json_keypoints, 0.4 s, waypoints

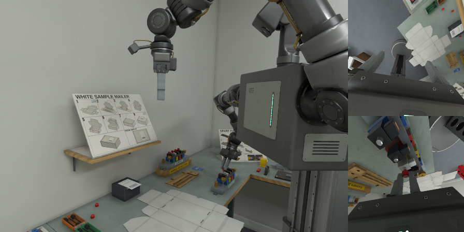R 24 -607 118, 41 28 -87, -58 82 -1, 17. L 457 9 591, 0 0 -100, 0 -100 0, 110. Camera 467 640 605, -8 -99 -12, -100 8 3
{"right": {"points": [-25.2, -641.4, 222.3, 34.9, -622.1, 118.6, 13.8, -592.2, 118.4]}, "left": {"points": [456.9, 8.7, 710.7, 456.9, -56.1, 590.6, 456.8, 73.9, 590.8]}}

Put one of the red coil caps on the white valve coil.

{"right": {"points": [-25.3, -641.0, 212.2, 32.4, -618.3, 108.5, 16.1, -595.3, 108.3]}, "left": {"points": [457.0, 9.0, 710.7, 457.1, -55.9, 590.6, 456.8, 74.1, 590.7]}}
